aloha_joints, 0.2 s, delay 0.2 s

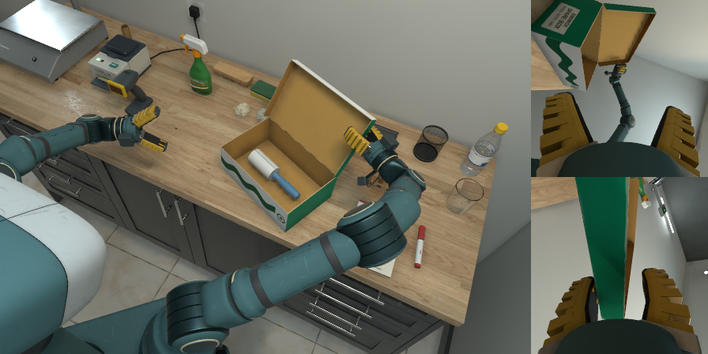R joints 97 37 36 82 73 68 70, 404 -700 253, 98 18 0, -17 91 37, 53. L joints -7 70 16 65 61 72 156, 597 -198 216, -31 -95 2, 17 -4 98, 83. Torso joints 178. Camera -177 -213 1045, 53 -21 -82, -31 -95 3
[-0.124, 1.225, 0.271, 1.139, 1.069, 1.265, 2.722, 0.95, 1.698, 0.646, 0.636, 1.437, 1.268, 1.191, 1.221, 0.61, 0.178]

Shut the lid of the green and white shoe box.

[-0.124, 1.224, 0.271, 1.141, 1.070, 1.264, 2.722, 0.95, 1.790, 0.530, 0.683, 1.626, 1.292, 1.231, 0.851, 0.60, 0.178]
